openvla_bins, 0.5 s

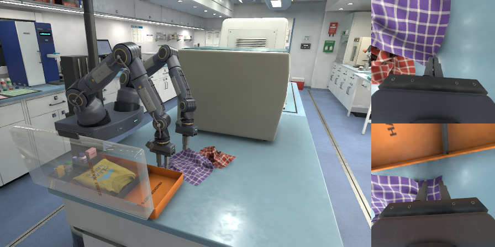R -107 202 1092, -1 94 35, -89 -17 43, 28. L -1 125 1233, -6 97 23, -83 -18 53, 2. Base. Camera 579, 2 -94 -34

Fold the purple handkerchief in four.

128 128 128 128 128 128 49 128 128 128 128 128 128 0 128 128 128
